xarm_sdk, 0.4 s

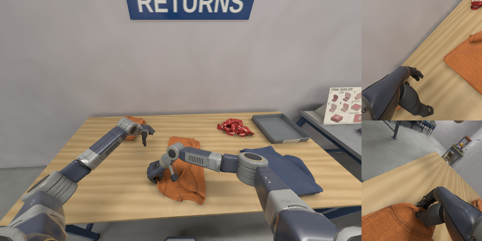R 409 130 836, 0 0 -100, -22 98 0, 0, tips 17 37 125, 24 50 125, 6 48 125, -10 41 57, -22 41 51. L 628 208 923, 0 0 -100, -98 18 0, 79, tips 15 0 125, 24 -94 126, 6 -94 125, -10 -41 66, -21 -39 60. Base. Head 0 40. Camera 119 1 1506, 76 0 -65, 0 -100 0
right.set_servo_cartesian([408.8, 129.7, 836.3, 179.8, -0.2, -167.3])
right.set_gripper_position(0)
right.move_thumb(16.8, 36.9, 124.5)
right.move_index(24.4, 50.1, 125.4)
right.move_middle(6.3, 47.7, 125.3)
right.move_ring(-9.8, 41.1, 57.0)
right.move_little(-21.7, 41.3, 51.2)
left.set_servo_cartesian([628.2, 207.7, 922.8, -180.0, 0.1, -100.4])
left.set_gripper_position(696)
left.move_thumb(14.8, 0.0, 124.6)
left.move_index(23.8, -93.5, 125.5)
left.move_middle(6.2, -93.6, 125.5)
left.move_ring(-9.9, -40.5, 65.6)
left.move_little(-21.4, -38.7, 59.8)
base.move(0.0, 0.0, 0.0)
head.move(-0.1, 40.1)

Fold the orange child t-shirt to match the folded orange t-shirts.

right.set_servo_cartesian([408.7, 128.6, 839.6, 179.4, -0.2, -167.3])
right.move_thumb(21.0, 78.5, 100.5)
right.move_index(17.9, 30.5, 114.7)
right.move_middle(3.3, 27.9, 112.0)
right.move_ring(-10.2, 43.4, 55.6)
right.move_little(-21.3, 41.0, 51.4)
left.set_servo_cartesian([628.6, 207.9, 922.4, -180.0, 0.1, -100.4])
left.set_gripper_position(692)
left.move_thumb(14.9, 0.0, 124.6)
left.move_index(23.7, -93.7, 125.5)
left.move_middle(6.1, -93.8, 125.5)
left.move_ring(-9.9, -40.5, 65.7)
left.move_little(-21.0, -38.7, 59.2)
base.move(0.0, -0.1, 0.0)
